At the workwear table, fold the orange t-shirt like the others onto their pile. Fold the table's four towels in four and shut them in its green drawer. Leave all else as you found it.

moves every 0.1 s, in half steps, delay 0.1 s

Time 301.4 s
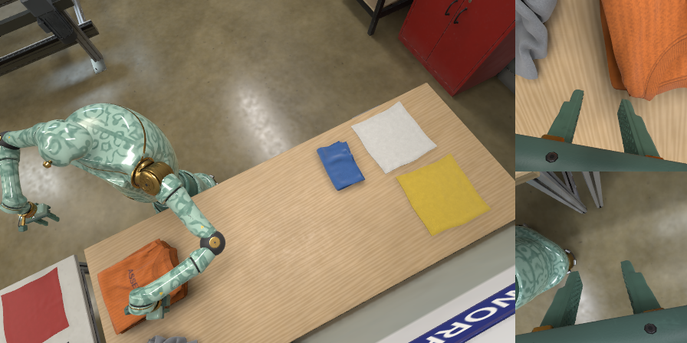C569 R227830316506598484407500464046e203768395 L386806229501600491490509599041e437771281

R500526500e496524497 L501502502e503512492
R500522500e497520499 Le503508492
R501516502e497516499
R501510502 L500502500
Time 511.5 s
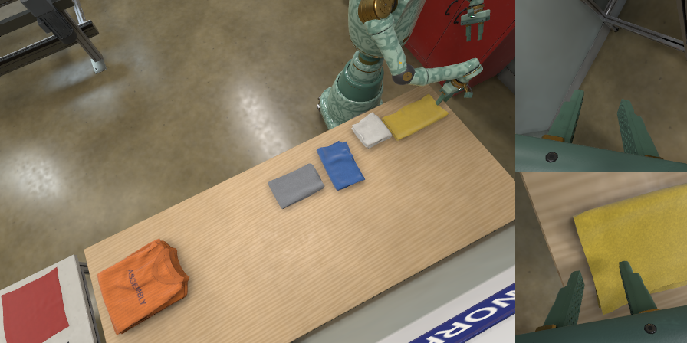C569 R705840462487599491411484457041e640782465 L756820541519571432443564551040e742744641

R497532499
R500530500
R500526500
R500514500
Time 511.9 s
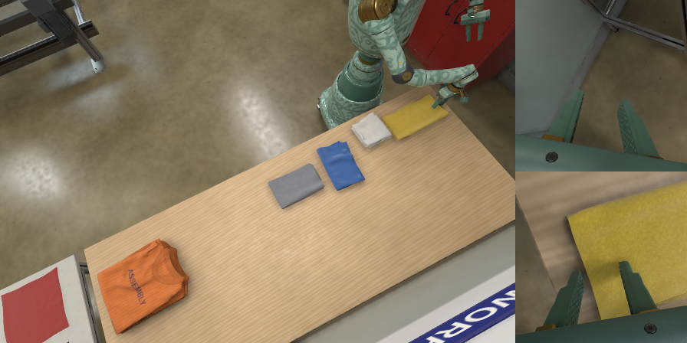C569 R705847462487599492411484457041e640783467 L756820541519571432443564551040e742744641

R500504500
hold
hold
R497500499499500503496
R495500498497500504492
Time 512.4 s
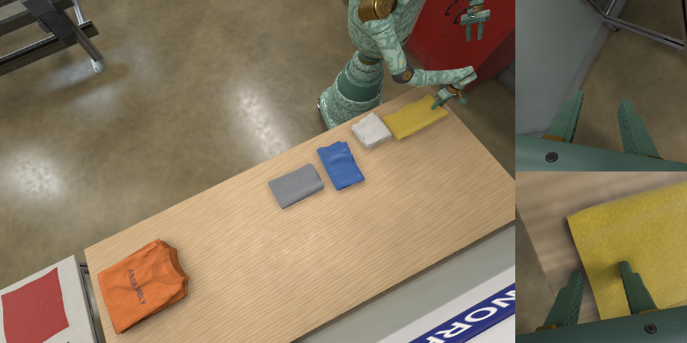C569 R705848462487599491411484457042e641783467 L756820541519571432443564551040e742744641

R495500498497500504500
R495500498498500505492
R495500498498500505500
R495500498498500505497
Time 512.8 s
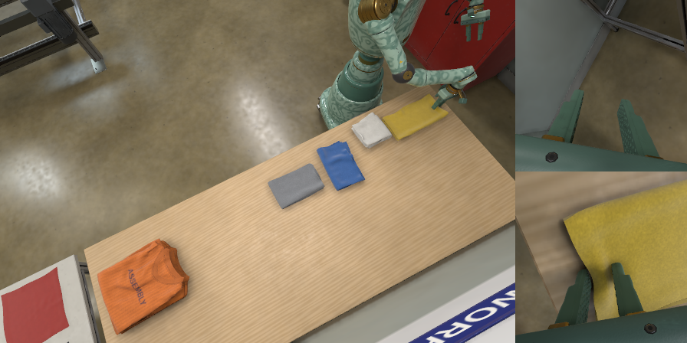C569 R704848462483598490412480457026e642782468 L756820541519571432443564551040e742744641

R494500496496500506500
R494498496496500506493
R494498496496500506500
R495500498498500505494
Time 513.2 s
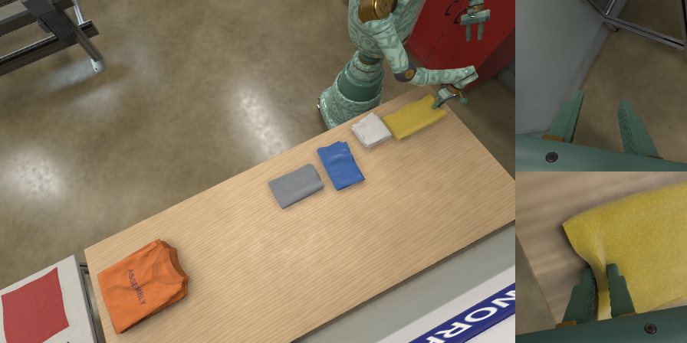C569 R703848461479597488413476458016e643782468 L756820541519571432443564551040e742744641

R493500499498500505500
R492500497496500506500
hold
hold
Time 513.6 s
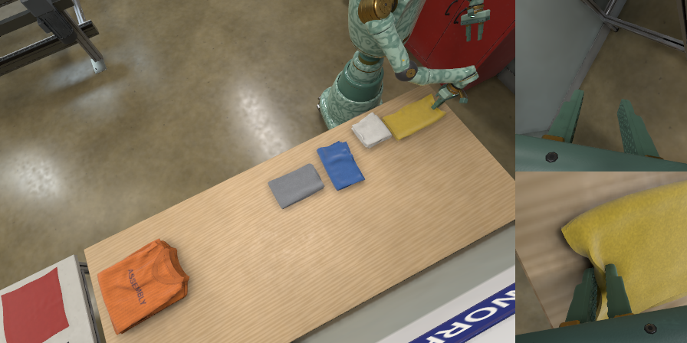C569 R701848461475596485414471458012e644781469 L756820541519571432443564551040e742744641

hold
R500500500500500500497
hold
hold
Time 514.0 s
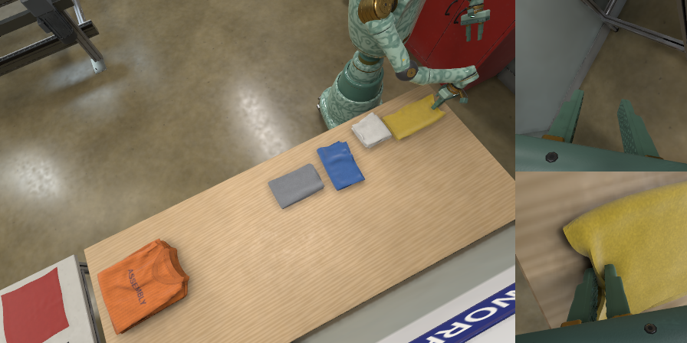C569 R702848461475596485414471458010e645781469 L756820541519571432443564551040e742744641

hold
R498500501500500500497
hold
R500500500500500500497
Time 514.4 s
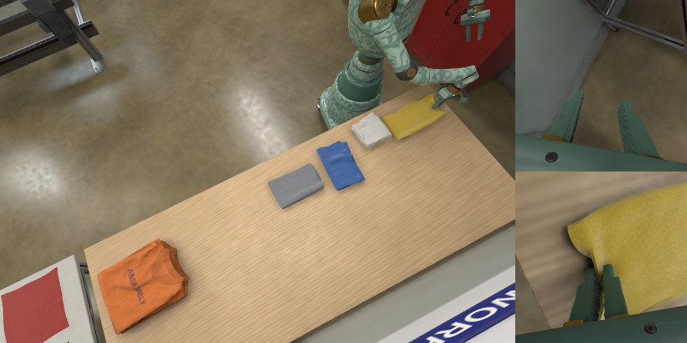C569 R701848461474596485414471458007e644781469 L756820541519571432443564551040e742744641

hold
hold
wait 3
R495486498
R492472497501502497500
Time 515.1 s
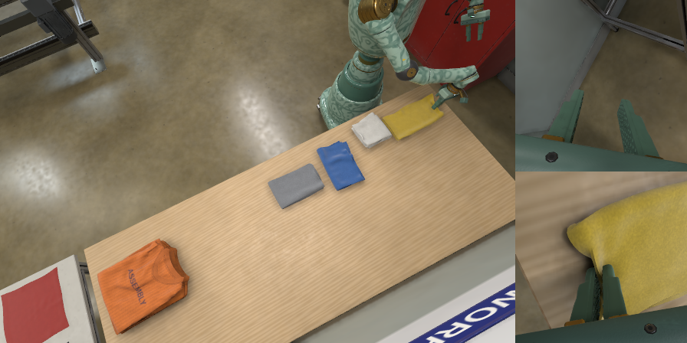C569 R701848461474595485414470458006e644781469 L756820541519571432443564551040e742744641

R489466496
R488464494503500496500
R480458490506500490500
R471452485508500485500
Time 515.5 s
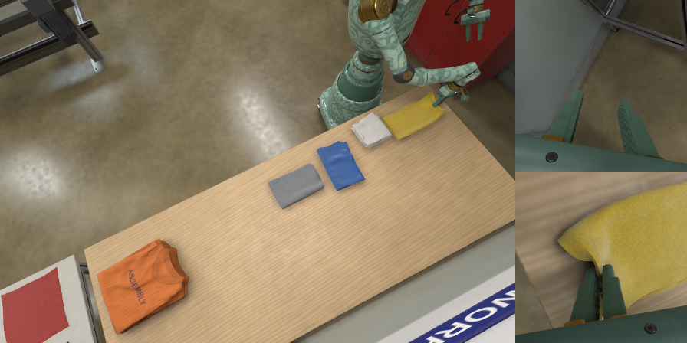C569 R699840460478597487413474458006e637783464 L756820541519571432443564551040e742744641

R465448483511500481500
R466452485511500481500
R479470493
R493490499503500496500
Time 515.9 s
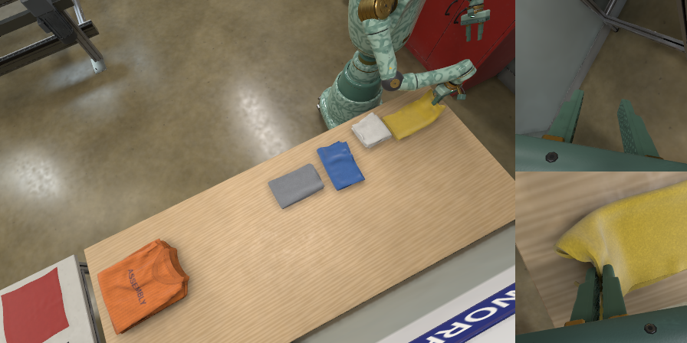C569 R692830456491599493411489457006e625784457 L756820541519571432443565551040e742744641

hold
R500500500
hold
hold
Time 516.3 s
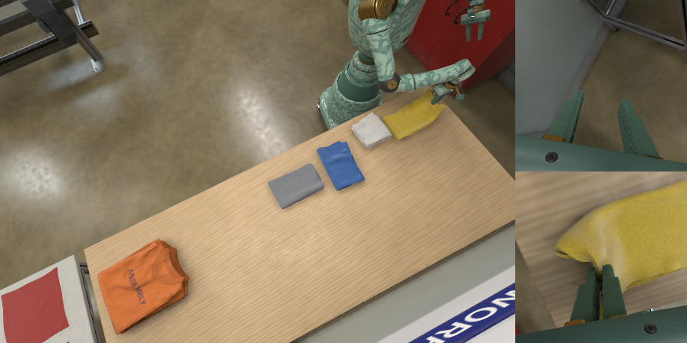C569 R692829456491599494410490457006e625784457 L756820541519571432443564551040e742744641

hold
hold
R486490494505500491500
R472480487510500484500
R465476483511500481500
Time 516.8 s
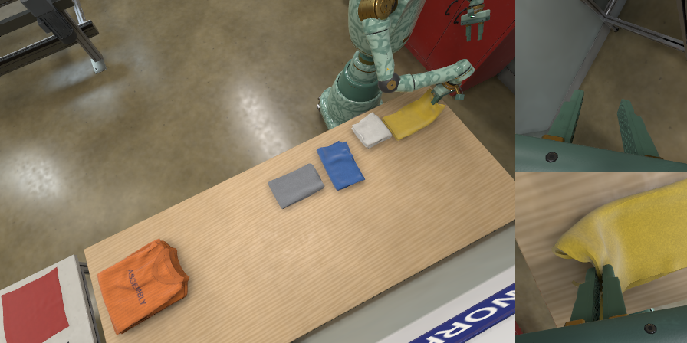C569 R690828455496600496410494456006e619785455 L756820541519571432443564551040e742744641

R465474483511500481500
R466476485511500481500
R466478485511500481500
R464486484513500480500
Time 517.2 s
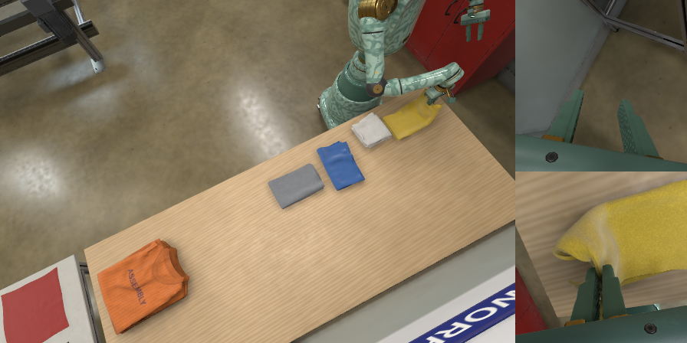C569 R683822452510599504411511457005e605785452 L756820541519571432443564551040e742744641

R462494481512500479500
R459496480512500479500
R459496480512500479500
R459496480511500477500
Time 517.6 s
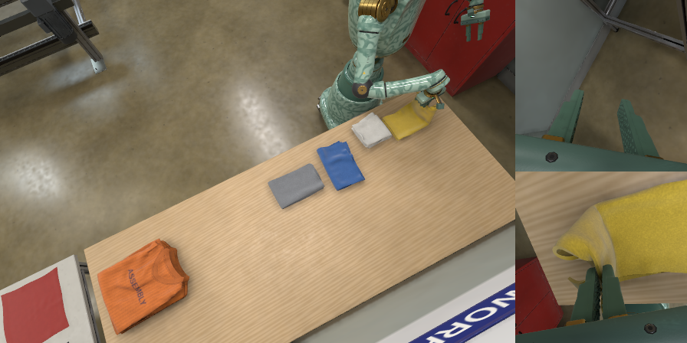C569 R674821448526596513414528458005e589785453 L756820541519571432443564551040e742744641

R460498482509500478500
R463506482508500480500e444504527
R465514483509498482500e453508532
R467518483509500482500
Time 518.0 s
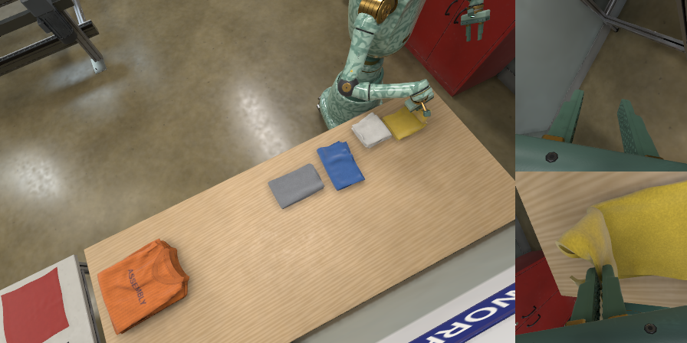C569 R666821444540589519420545461005e576786458 L756820541519571432443565551040e742744641

R467518483509500482500
R466518485509500482500
R468520484509500482500
R471526485507500483500
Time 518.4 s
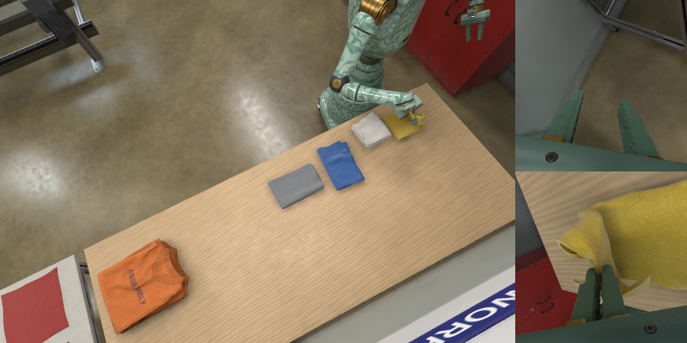C569 R659825440552582525426558464005e569787464 L756820541519571432443564551040e742744641

R473532486506500484500
R473534486506500486500e495516531
R474534488506502486500
R480534490506500490500
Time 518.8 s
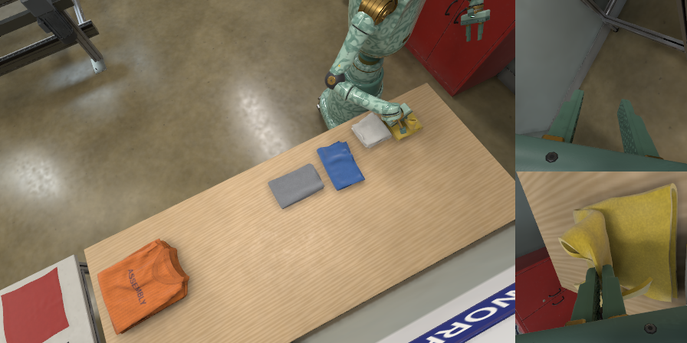C569 R653832436561574529434568468005e567790471 L756820541519571432443564551040e742744641

R488530493504500494500
R490528494
R488526494501500497500
R492516497501500497500
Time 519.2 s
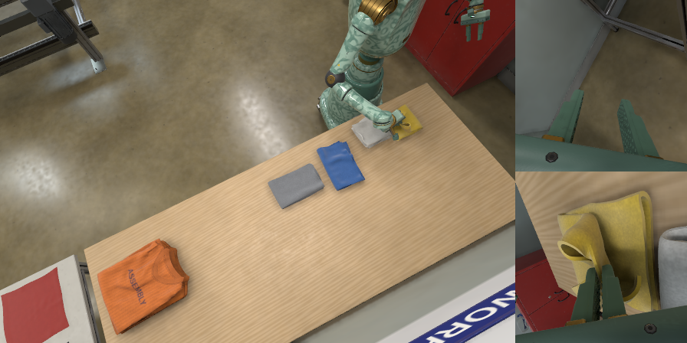C569 R650839435564570531437571469005e568791472 L756820541519571432443564551040e742744641

hold
hold
hold
hold
R500498500500500500510
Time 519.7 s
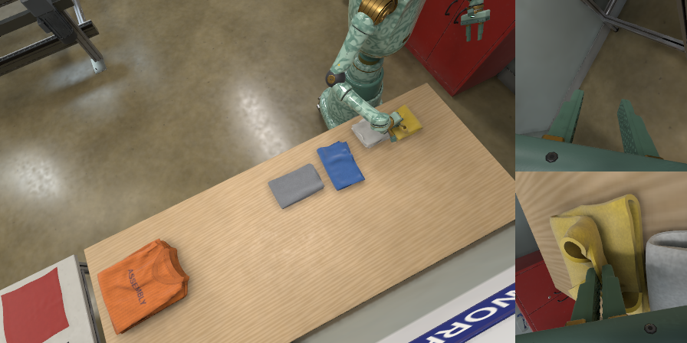C569 R649840435565570531437572470005e568791473 L756820541519571432443564551040e742744641

R500496500500500500508
hold
R499498498500500500507
R497498499
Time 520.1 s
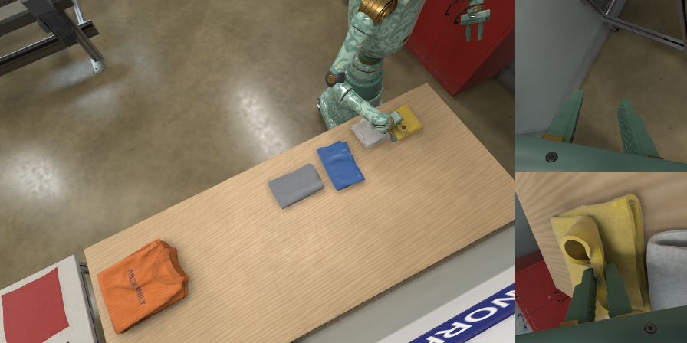C569 R649840435565570531437572470016e568791472 L756820541519571432443564551040e742744641

R497496499
R487488495
R474482488
R469480486
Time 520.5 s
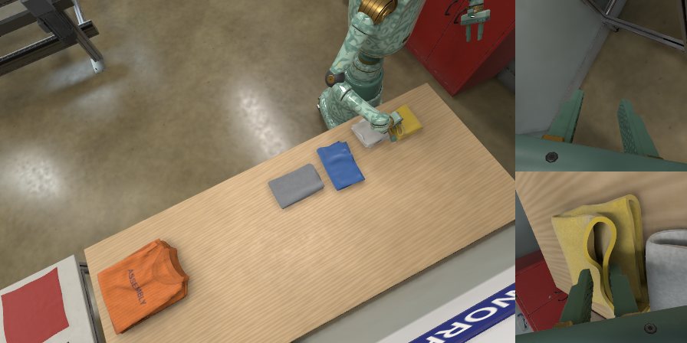C569 R647838433565570531437572470020e566789472 L756820541519571432443564551040e742744641

R472478487500500500503
R476472496498500505500
R479466508494500512503
R484464512493500512500e472478498
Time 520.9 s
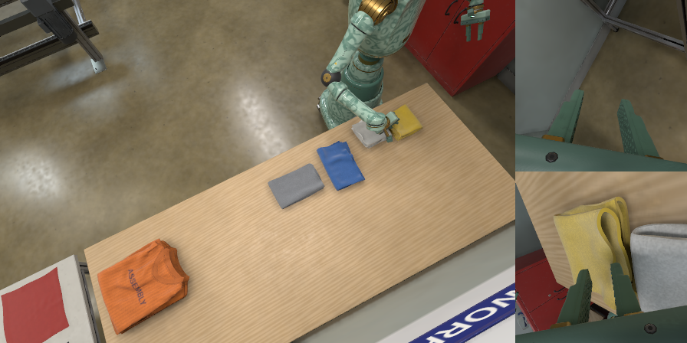C569 R641833432563572530435569469026e559785470 L756820541519571432443564551040e742744641

R485464514493500512504e476480496
R484464512495500513500
R486466511495500513500
R491478509
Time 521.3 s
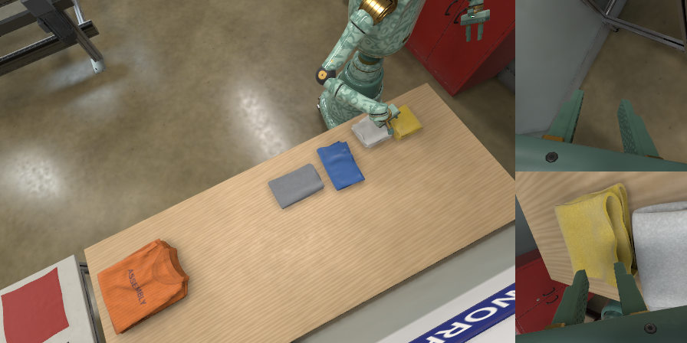C569 R638825435555579526428561466030e554779469 L756820541519571432443564551040e742744641

hold
R500500500500498500500
hold
hold
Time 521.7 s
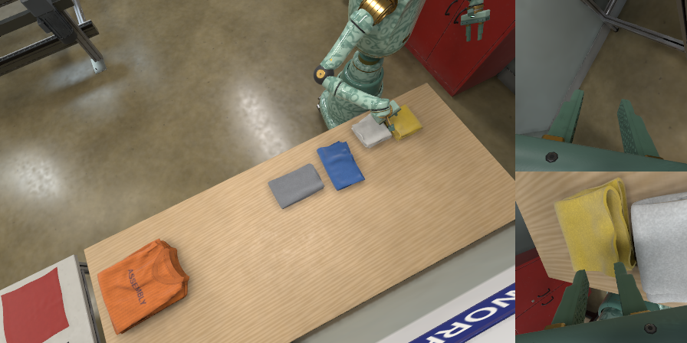C569 R637823435553581525427559465030e553778468 L756820541519571432443564551040e742744641

B500498500
B499494499
B499490497
B498487495
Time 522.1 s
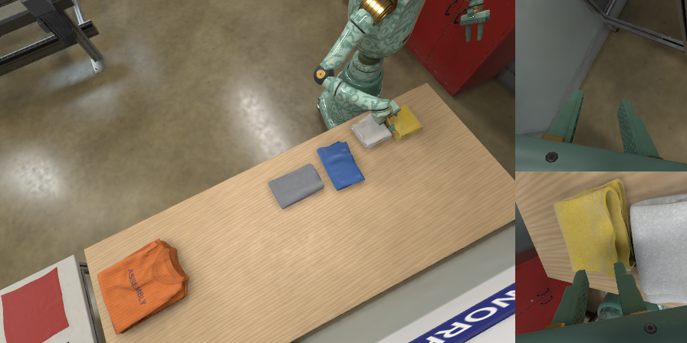C569 R636823434553581525427559465030e551778467 L755820539519571432443564551040e741744639

B497483494
B497478493
B497475492
B496471491
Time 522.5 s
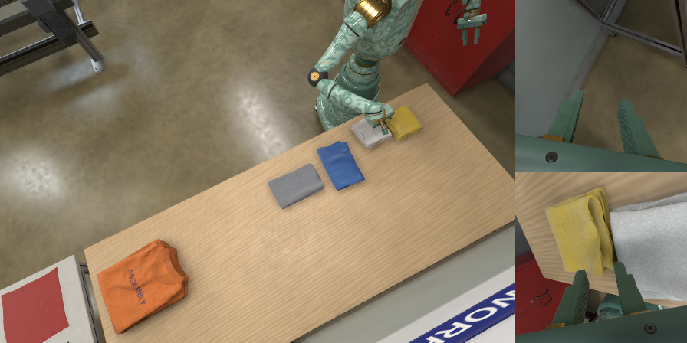C569 R627823429553581524427559466030e542778463 L748820532517571431445565553040e735744631

B496468490
R498498501 B495465488
B494462487
B494459487
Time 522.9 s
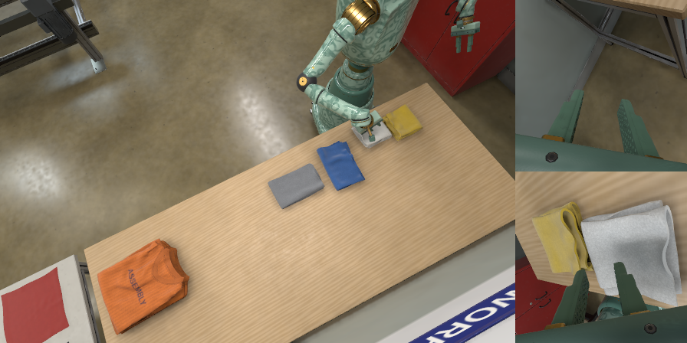C569 R611823421554581523425559468030e527778457 L736820519515571431446564554040e726744618

B494456486
B494454485
B493452484
B493450484
